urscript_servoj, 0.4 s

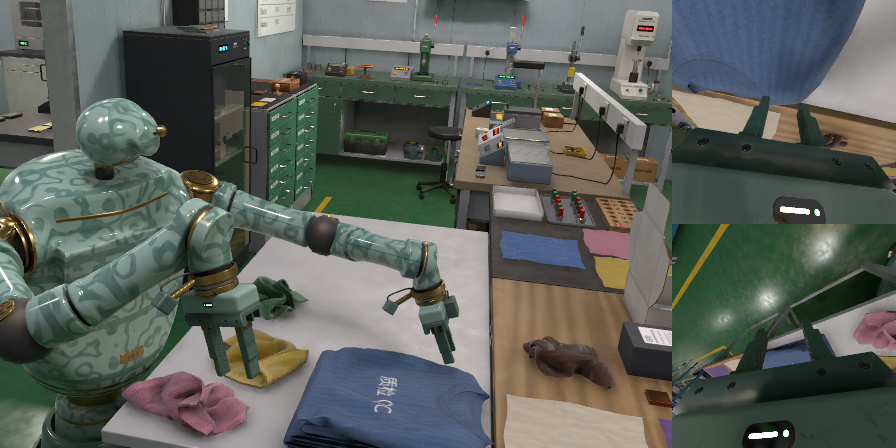R joints 98 21 -55 80 121 -141 7, 622 -143 1071, 29 4 -96, -95 -10 -29, 49. L joints 84 34 -58 57 81 -100 73, 712 368 909, 35 16 -92, -43 90 -1, 39. Torso joints 250. Base. Camera 1225 -729 1599, -56 75 -34, 79 61 5
servoj([1.7056, 0.3741, -0.9643, 1.3894, 2.1093, -2.4653, 0.1255]) # right
rq_move(142) # right
servoj([1.4728, 0.5885, -1.0045, 0.9996, 1.4211, -1.7483, 1.2788]) # left
rq_move(164) # left
set_torso([0.250])
set_base([0.000, 0.000, 0.0000])

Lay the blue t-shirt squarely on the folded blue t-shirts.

servoj([1.4496, 0.5673, -1.0076, 0.9463, 1.3802, -1.6808, 1.2322]) # left
set_base([0.000, 0.000, -0.0004])
